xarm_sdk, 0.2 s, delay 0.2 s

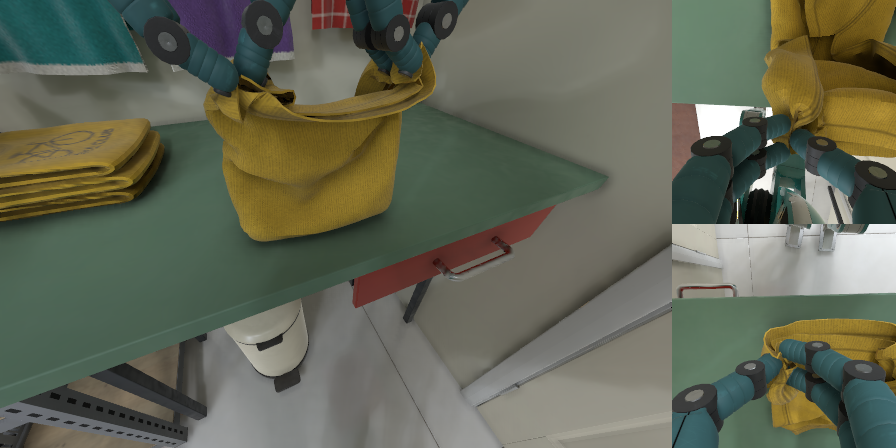R 361 -116 1030, -2 -1 -100, -16 99 -1, 0, tips 0 -10 145, 12 5 145, -12 6 147. L 347 -2 1029, -3 -1 -100, 14 -99 0, 0, tips 0 13 145, 12 -3 147, -12 -2 146. Base. Head -15 42. Camera 189 -21 1044, 72 -19 -67, -26 -97 0
right.set_servo_cartesian([360.9, -115.7, 1030.2, -179.5, -1.3, -170.6])
right.set_gripper_position(0)
right.move_thumb(0.0, -10.1, 144.8)
right.move_index(11.5, 4.7, 145.4)
right.move_middle(-11.5, 5.5, 146.8)
left.set_servo_cartesian([346.9, -1.7, 1028.8, 179.9, 1.8, 7.9])
left.set_gripper_position(0)
left.move_thumb(0.0, 13.2, 145.3)
left.move_index(11.5, -3.3, 147.4)
left.move_middle(-11.5, -2.4, 145.8)
base.move(0.0, 0.0, 0.0)
head.move(-15.0, 42.0)

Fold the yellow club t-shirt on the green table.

right.set_servo_cartesian([397.8, -110.4, 1043.7, -179.2, -4.1, -170.6])
right.move_thumb(0.0, 11.0, 133.2)
right.move_index(11.5, -10.0, 137.9)
right.move_middle(-11.5, -12.7, 137.4)
left.set_servo_cartesian([383.8, 3.7, 1043.0, 179.9, 4.5, 7.9])
left.set_gripper_position(1)
left.move_thumb(0.0, -9.6, 133.8)
left.move_index(11.5, 16.4, 136.6)
left.move_middle(-11.5, 13.0, 137.3)
base.move(0.2, -0.1, 0.0)
